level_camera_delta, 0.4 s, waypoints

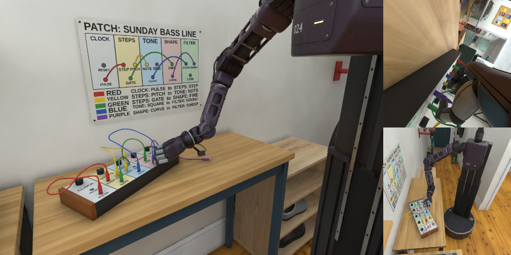R -133 314 690, -88 37 29, -28 7 -96, 11, tips 14 22 91, 14 56 92, 5 36 62, -8 34 53, -18 32 48. Base. Camera 378, 0 28 96, 100 2 0

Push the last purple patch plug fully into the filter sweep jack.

R553469487492497472499t500499500i500499500m500500500r500500502l500500500 B500500500
